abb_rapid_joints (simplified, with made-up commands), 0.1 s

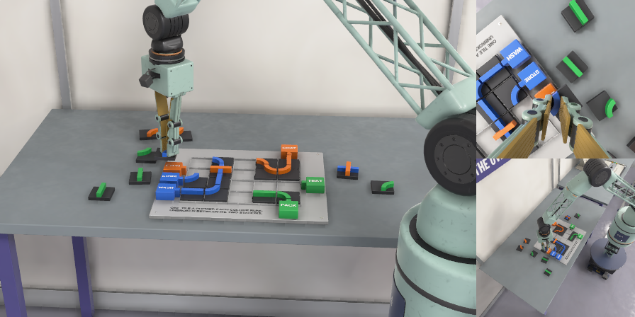R joints 41 48 94 1 37 -87, 671 -546 88, 2 0 -100, 71 -70 1, 16. Torso joints 164. Base. Camera 355 1166 926, 7 -89 -45, -100 -8 0
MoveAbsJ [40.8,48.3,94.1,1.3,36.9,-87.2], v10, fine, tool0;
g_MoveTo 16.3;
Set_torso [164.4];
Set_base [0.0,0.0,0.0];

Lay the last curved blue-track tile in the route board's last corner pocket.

MoveAbsJ [43.7,47.3,96.7,0.2,35.9,-89.2], v300, fine, tool0;
g_MoveTo 0.0;
